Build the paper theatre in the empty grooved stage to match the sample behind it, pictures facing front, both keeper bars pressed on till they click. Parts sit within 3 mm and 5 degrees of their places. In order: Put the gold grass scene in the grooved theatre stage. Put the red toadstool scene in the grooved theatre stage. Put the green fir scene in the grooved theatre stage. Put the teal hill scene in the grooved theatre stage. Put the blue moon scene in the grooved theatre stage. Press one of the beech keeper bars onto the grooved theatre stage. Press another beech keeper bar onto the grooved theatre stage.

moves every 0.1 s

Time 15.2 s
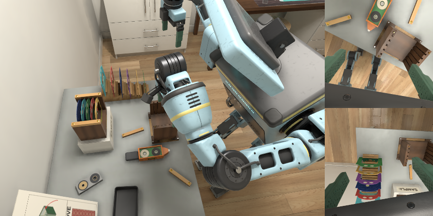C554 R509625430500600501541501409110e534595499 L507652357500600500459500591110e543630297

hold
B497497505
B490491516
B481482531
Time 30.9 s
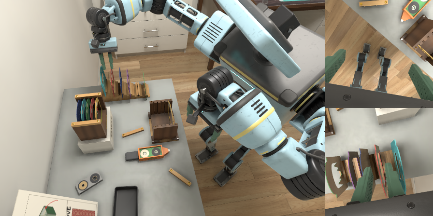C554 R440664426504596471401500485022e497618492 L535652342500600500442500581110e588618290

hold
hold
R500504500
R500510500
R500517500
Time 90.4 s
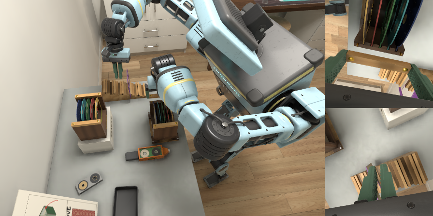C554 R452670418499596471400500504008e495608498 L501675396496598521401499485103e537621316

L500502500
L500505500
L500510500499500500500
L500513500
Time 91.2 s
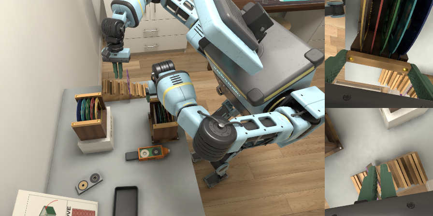C554 R452670418499596471400500504008e494608498 L501682396496598520401499485103e536623316

L500505500
L500503500
hold
L500500500
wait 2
L500502500
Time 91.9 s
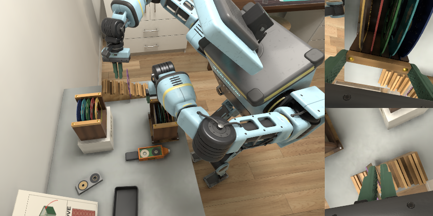C554 R452670418499596471400500504008e495608498 L501683396496598520401499485103e536624316

L500504500
L500507500
L500510500
L500512500
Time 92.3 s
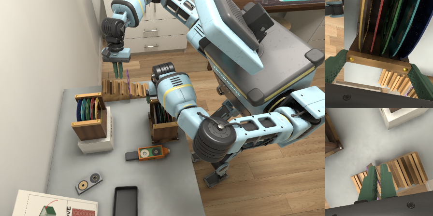C554 R452670418499596471400500504008e495608498 L501684396496598521401499485103e536625316

L500513499
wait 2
L500510500
L500508500
L500504500
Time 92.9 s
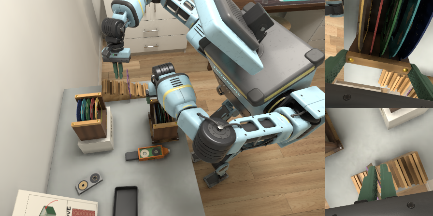C554 R452670418499596471400500504008e494608498 L501684396496598521401499485103e536625316

L500500500
L500497500
L500496500
L500496500
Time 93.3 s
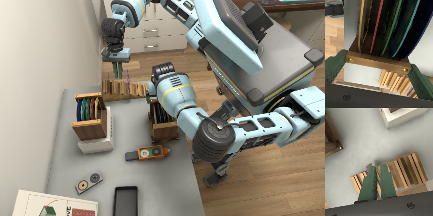C554 R452670418499596471400500504008e495608498 L501684396496598521401499485103e536625316

hold
L500497500
hold
hold
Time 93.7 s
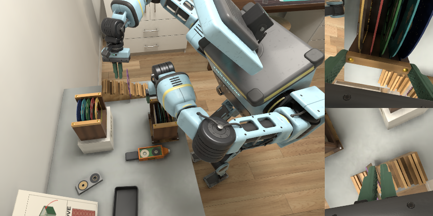C554 R452670418499596471400500504008e495608498 L501683396496598520401499485103e536625316

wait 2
L500500500
L500501500
L500502500
L500502500499500500510
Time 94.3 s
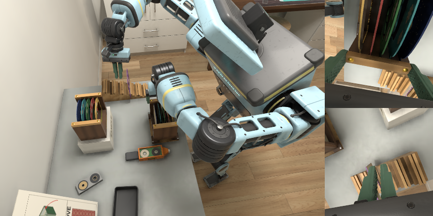C554 R452670418499596471400500504008e495608498 L501684396496598520401499485103e536625316

hold
hold
hold
L500499500
L500493500
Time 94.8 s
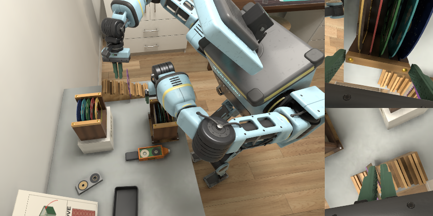C554 R452670418499596471400500504008e495608498 L501684396496598520401499485110e536625316

L501484500
L503473500
L507464501e506479500
L512459502e508476499
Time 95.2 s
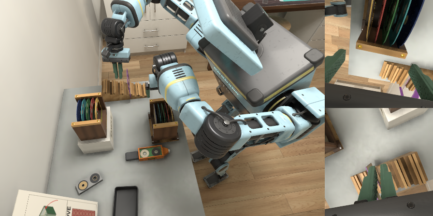C554 R452670418499596471400500504008e495608498 L503671396496598520401499485110e537619316

L516460503e508477500
L514469503e507481500
L509481501e504490500
L504492500e502496499
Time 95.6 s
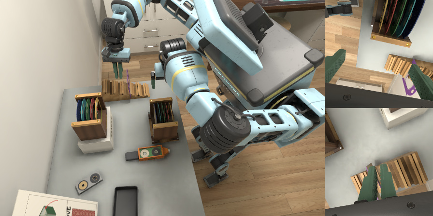C554 R452670418499596471400500504008e495608498 L508659397496598520401499485110e540611316

L501497500
hold
hold
hold
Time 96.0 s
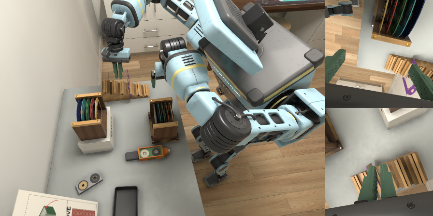C554 R452670418499596471400500504008e495608498 L508659397496598519401499485110e540611316

hold
hold
hold
hold
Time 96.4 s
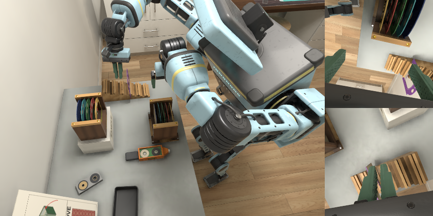C554 R452670418499596471400500504008e495608498 L508659397496598519401499485110e540611316

done
